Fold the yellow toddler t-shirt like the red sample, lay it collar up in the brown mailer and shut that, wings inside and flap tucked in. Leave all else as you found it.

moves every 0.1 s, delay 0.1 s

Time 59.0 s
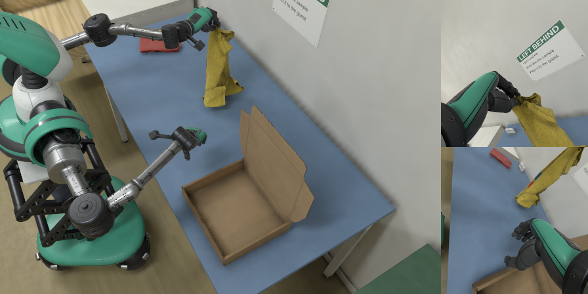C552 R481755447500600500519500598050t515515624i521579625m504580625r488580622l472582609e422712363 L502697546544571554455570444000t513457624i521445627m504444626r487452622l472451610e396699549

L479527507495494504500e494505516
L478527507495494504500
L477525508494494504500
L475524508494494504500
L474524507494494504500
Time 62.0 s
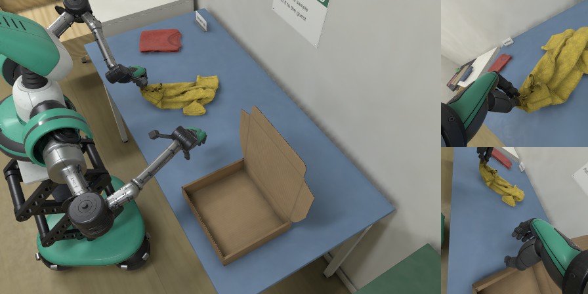C552 R481754447500600500519500598050t515515624i521579625m504580625r488580622l472582609e422712363 L423773547506599515464516408000t512457624i521445627m504444626r487452622l472451610e368700583

L474521490497504502500
L476519490497504502500
L479517491497504501500e497506503
L484513493498503501500
L488508495499502501500
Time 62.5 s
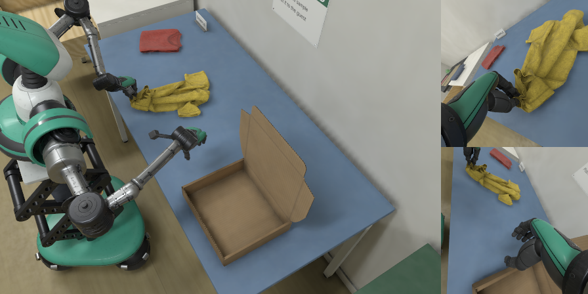C552 R481755447500600500519500598050t515515624i521579625m504580625r488580622l472582609e422712363 L412783543504599509458510410000t512457624i521445627m504444626r487452622l472451610e366704585

L494504497
hold
hold
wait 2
L500500500500500499500t505476489i499517493m500506497r500498500l499498500
Lt504493496i500502498m500496499r499488501l497490501
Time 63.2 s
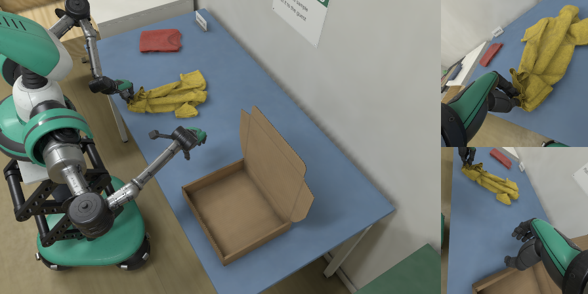C552 R481755447500600500519500598050t515515624i521579625m504580625r488580622l472582609e422712363 L409785541503600508456509411000t512457624i521445627m504444626r487452622l472451610e366705585

L499500500499500500500t502516500i499486500m500488499r499477502l499475501
Lt502526501i498478499m500484500r499475501l501474500
Lt502530501i498478499m500485500r501484499
L500499499t500517501i499487499m500489501r501492498l501491498
L500498500t500505500i500496500r501496499l501496499
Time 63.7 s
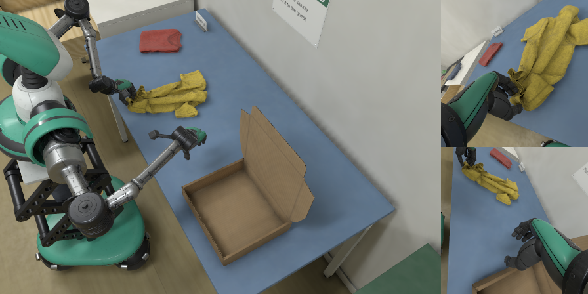C552 R481755447500600500519500598050t515515624i521579625m504580625r488580622l472582609e422712363 L409785541504600507456508411041t515482624i521424625m504427625r487426622l472423610e365705586

L500498500
L500498500m500499500
hold
L500499500
L500499500
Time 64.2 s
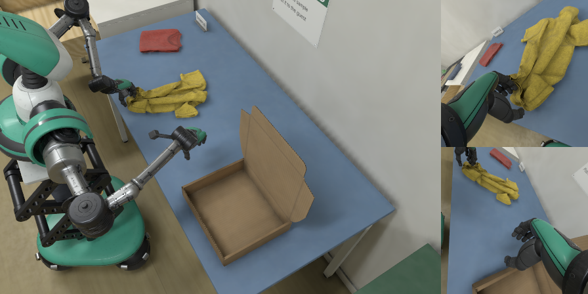C552 R481755447500600500519500598050t515515624i521579625m504580625r488580622l472582609e422712363 L409785541504600507456508411046t515484625i521423626m504423625r487423622l473420609e365705586

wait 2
Rt500501500i500499500m500499500r500499500 L500498501t500499500i500501500m500501500r500501500
R499499504m500498500r500495500l500495500 L501492502500501500500t500496500i500502500r500505500l500506500
R498499508500501500500t501509499i500495500 L502483504500504500500t501488498i500507499m500504499r500506500l500507500
R497500513t500502500i500498500m500498500r500498500l500499500 L505473507500507500500t500496500i500503500m500502500r500503500l500504500
R496500519500502500500t500506500i500497500m500498500r500498500l500499500 L508467510500509500500t500501500i500501500r500498500l500498500e473480508
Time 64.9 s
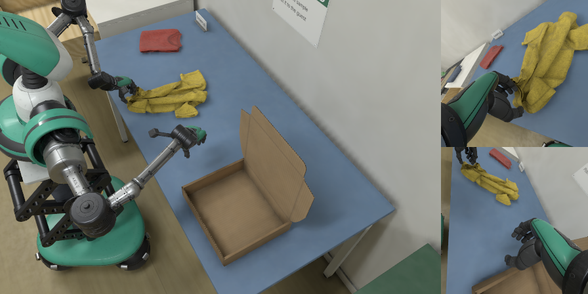C552 R480755450500600500520500598042t515520624i521576625m504578625r488576622l472578609e423713364 L410778543504600507451508413034t516476624i521428625m504426625r487428622l473426609e360702588

R495500528500503500500t501517497i500490499m500493499r500499500 L514467514500512500500i500498500
R496500537500505500500t500501500i500498500m500499500 L521473517500515500500
R497502544500506500500t500496500i500501500m500499500 L528482520500515500500
R498503548500507500500 L532490522499514500500
R499505548500507500500 L535494523499513500500e489500502
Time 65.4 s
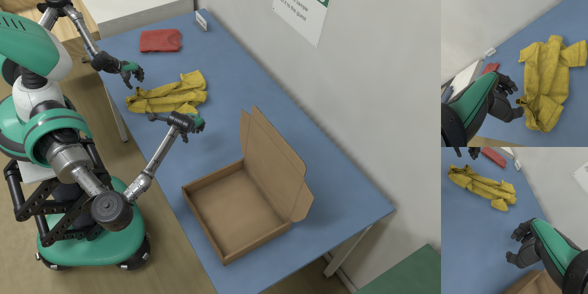C552 R479755467500600500527500596036t515522624i521573625m504575625r488575622l472577609e432721370 L420767550505600506434508425040t515480624i521426625m504426625r487425622l473423609e348697591

R500506548500507499500e527521536 L536496523499513500500
R500507548500507499500e525517538 L538496523499513500500
R500508547500507499500 L539497523499513500500
R500509547500507499500 L540499524499513500500
R500509545500507499500 L541500524499513500500
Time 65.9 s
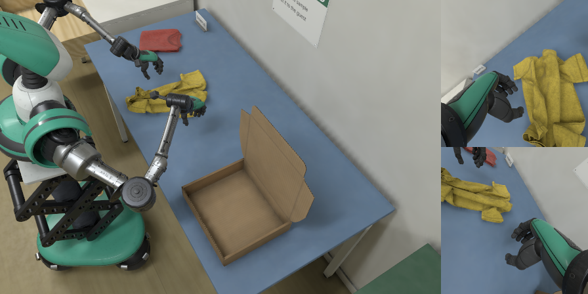C552 R479759491500600499539501592040t515520624i521574625m504574625r488575622l472577609e446732389 L439765562505600504419506442040t515480624i521426625m504426625r487425622l473423609e346698591

R499509543501506500500 L542501524499511500500e517502496
R498509540501506500500 L542503523499509500500e524500493
R498510537501506499500 L543506521500507500500
R499510535501507499500 L543509520500506500500
R499511533501506499500 L543512520500506500500
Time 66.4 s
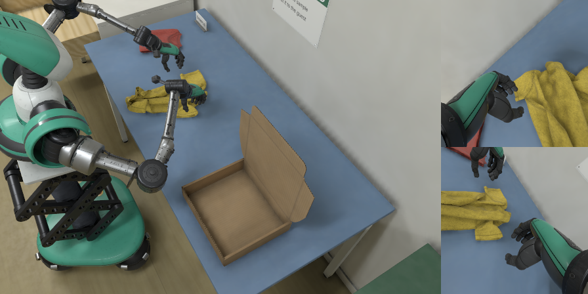C552 R479764514500600500550500586040t515520624i521574625m504574625r488575622l472577609e453739412 L463766574504600502409504458040t515480624i521426625m504426625r487425622l473423609e359700588

R498511531501506499500 L542513519500506500500
R498510527500505499500 L538513516500505499500
R498509522500505499500 L533513513499504499500e527513486
R499507515501504499500 L525511510500503499500
R499504510 L518508507500502500500
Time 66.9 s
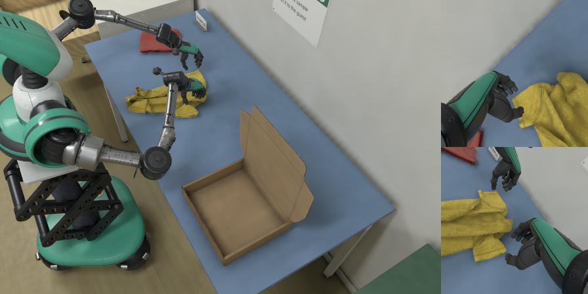C552 R479769527501600501558499582040t515520624i521574625m504574625r488575622l472577609e453741424 L480772583503600501406504466040t515480624i521426625m504426625r487425622l473423609e373707581

R499502505 L509505502500501500500
hold
L500500500
hold
hold
hold
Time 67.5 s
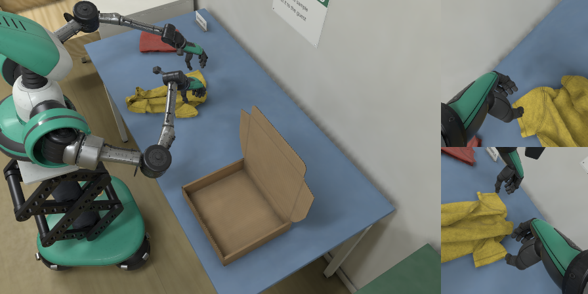C552 R479770528501600501558498581040t515520624i521574625m504574625r488575622l472577609e453742425 L483773584503600501406504467040t515480624i521426625m504426625r487425622l473423609e375709580

R499504500500503500500t500504500i500495500m500495500r500495500l500495500 L501504500500499500500t500496500i500504500m500505500r500505500l500504500
R497508500500506500500t500508499i500496499m500498499 L502508500500498500500t500493499i500503500m500502499
R495513501500509500500t500501500i500498500m500499500r500498500l500498500 L503512500500496501500t500498500i500501500m500502500r500502500l500501500
R495515501500511500500t500503500i500498500m500499500r500499500l500499500 L503514500500495501500t500496500i500502500m500502500r500501500l500502500
R495518501500512500500t501513497i500492499m500495499 L503517500500495501500t501487497i500507498m500505499
R495520501500513500500t500500501i500499500m500500501e498507505 L503518501500495500500t500499500i500501500m500501500
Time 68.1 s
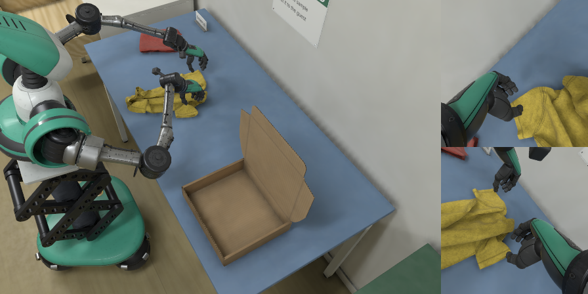C552 R477774528501600501567498574033t515524624i521571625m504572625r488571622l472573609e452744426 L484777584502600501407503463033t515476624i521428625m504429625r487429622l473426609e377711578

R496522501500510500500t501511498i500494499m500497500 L502518500500496500500t500503500i500499500
R498521500500505500500t499492502i500504501m500501501 L501517500500497500500t499508502i500497501
R499519499500502500500 L500513500
R498516499500502500500 L500511500500499500500
R498513500 L500509500e503502497
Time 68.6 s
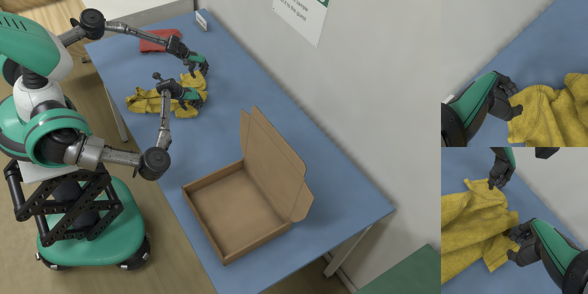C552 R476786528501600501577498564029t515526624i521569625m504570625r488570622l472573609e451749427 L485787584502600501410502457031t515476624i521430625m504430625r487430622l473428609e380716576

R499509500 L500506500
R500505500500501499500 L500502500
hold
R500499500500500500500
R500499500
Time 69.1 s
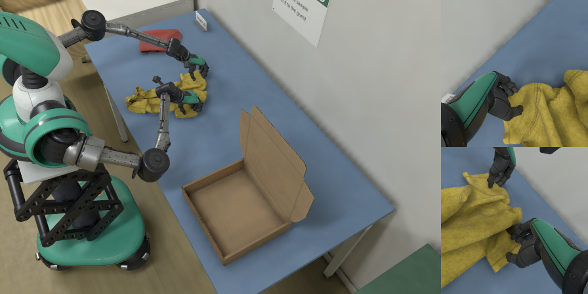C552 R476789528502600501578498562031t515524624i521570625m504570625r488570622l472573609e450750427 L485789584502600501410502456032t515476625i521430625m504430625r487430622l473428609e381716576

hold
hold
R500501500 L500501500
R500502500 L500502500
R500503500 L500503500
R500504500 L500503500
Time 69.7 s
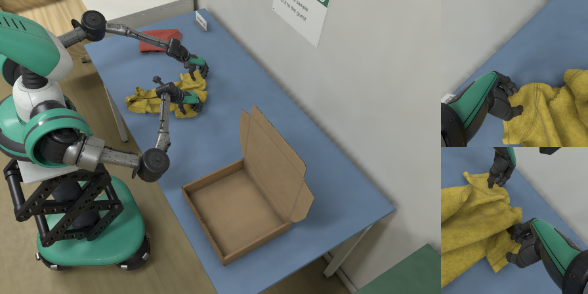C552 R476790528501600501578498563031t515524624i521570625m504570625r488570622l472573609e450750428 L485790584502600501410502457032t515476625i521430625m504430625r487430622l473428609e381716576

R499504500 L500504500
R499504499 L499504500
R500505499 L499505500
hold
L500505500m500501500
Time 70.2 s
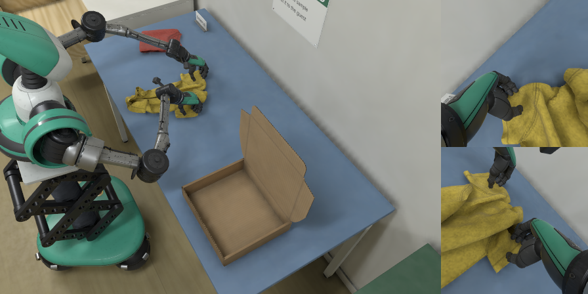C552 R476791528502600502578498563031t515524624i521570625m504570625r488570622l472573609e450750427 L485790584502600501410502456031t515476624i521430625m504430625r487430622l473428609e381717575

hold
L500506500
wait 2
Rt500504500i500496500m500497500r500496500l500496500 Lt501497500i500502500m500503500r500504500l500503500
Rt500506500i500495500m500495500r500495500l500495500 L500505500t501495500i500504500m500505500r500505500l500505500
Ri500495500r500495500l500495500 Lr500505500
Rt500505500i500495500m500495500r500495500l500495500 Lt500495500i500504500m500505500r500505500l500505500
Rt500504500i500495500m500495500r500495500l500495500 Lt500495500i500504500m500504500r500505500l500505500
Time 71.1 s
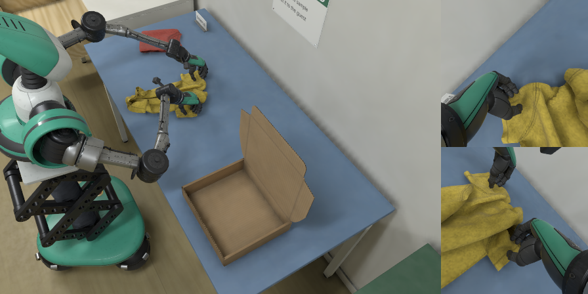C552 R475791528502600502578498563022t515529624i521566625m504565625r488565622l472568609e450750427 L485790584502600501410502457024t515473624i521434625m504435625r487435622l473432609e381717575

Rt500504500i500495500r500495500l501494500 Lt500495500i500504500m500504500r500506500l500505500
R500505500t500505500i500494500m500496500r500495500l501494500 Lt501495500i500504500m500504500r500506500l500505500
Rt500505500i500494500m500496500r500495500l500495500 Lt501495500i500504500m500504500r500506500l500505500
Rt500505500i500494500m500496501r500494500l500495500 L500506501t501495500i500504500m500504500r500506500l500505500
Rt500505500i500494500m500496501r500494500l500495500 Lt501495500i500505500m500504500r500506500l500505500
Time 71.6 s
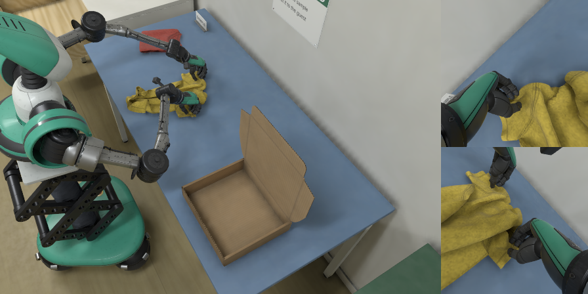C552 R475791529502600502578498563008t515535625i521557626m504558625r488557622l472559609e450751427 L485790584502600501410502457011t515467625i521440625m504442625r487444622l473441609e381717575

Rt500506499i500494499m500495500r500494500l500495500 Lt500494500i500505500m500504500r500506500l500505500
Rt500506500i500493499m500495500r500494500l500495500 Lt500494500i500505500m500504501r500506500l500505500
Rt500506500i500493499m500495500r500494500l500494500 L500505501t500494500i500505500m500504501r500505500l500505500
Rt500502499i500498499m500495500 Lt501493500i500505500m500505500l500505500
Rm500494500 Lt501492499i500506499m500505499l500504500
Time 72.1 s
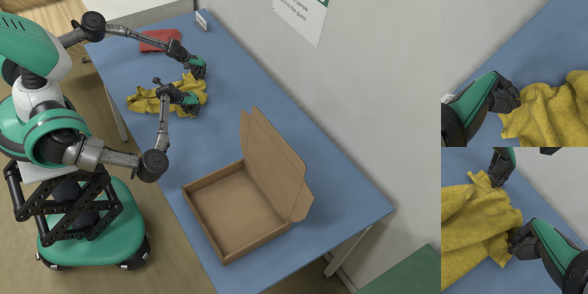C552 R476790529502600502578497563001t515537626i521553626m504552626r488548622l472550610e450750428 L485790584502600501410503457000t514462626i521446626m504448626r487452622l473449609e381717575

Rt501508498i500495499m500498499 L500506500t501496499i500507499m500506500
R500505499t501513497i499493498m500499498 Lt501493498i500503499m500502499
Rt501517495i499491497m500499498 Lt501487496i499505498m500503498
Lt502482495i499507498m501503498
hold
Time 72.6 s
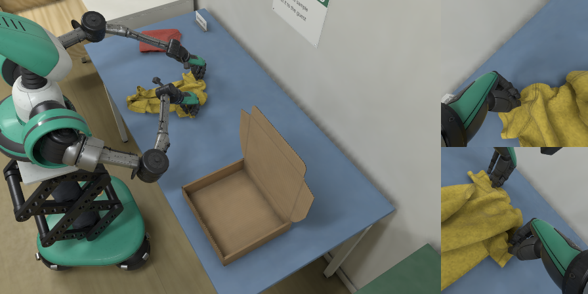C552 R475790528502600502578498563000t515538625i521553626m504552625r488547622l472549609e450750427 L485790584502600501410503457000t514462626i521447626m504449626r487453622l473451609e381717575

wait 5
L500505501
R501506500
L500506501
R501505499
hold
hold
R501505500
hold
hold
hold
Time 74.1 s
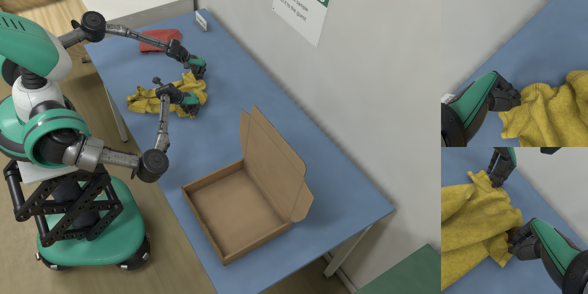C552 R475791529502600502578498563000t515538625i521553626m504552625r488547622l472549609e450751428 L485790584502600501410503457000t514462626i522448626m504449626r487453622l473451609e381717575

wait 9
R501501499t502518494i499489496m501496498 L499501500t502481493i499509496m500505497
R502495498500501499500t503526490i499485494m501493497 L499496500500500500500t503472489i498514494m500508496
R503486498t504532485i498481492m501492496 L498488500501500499500t504466485i498517492m500509495
R502478497501501498500 L497480499501499498500
R502473495502501497500m500491495 L495474498502499497500t505467485i499518492
R503473493502502497500 L493473497502499497500
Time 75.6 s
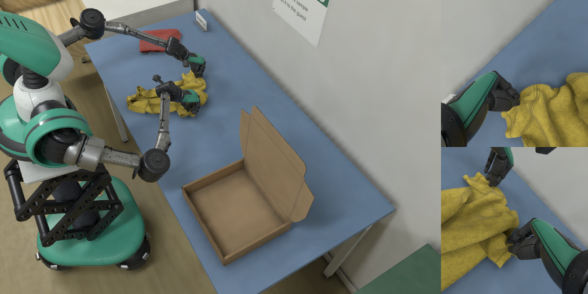C552 R476786528503600502579496562000t515540625i523552626m504553626r488547622l472549609e450749427 L484786584504600502410504456000t512460625i517447626m503449626r487453622l473451609e379714577

R506472493502503497500 L492473497502499497500e487483508
R507473492502504496500 L492474497502499496500m502510495e488482507
R507474491502504496500 L490475496502499496500i496515493
R508475490502503496500 L489475495502499496500
R509475489502503497500 L487476495502499497500
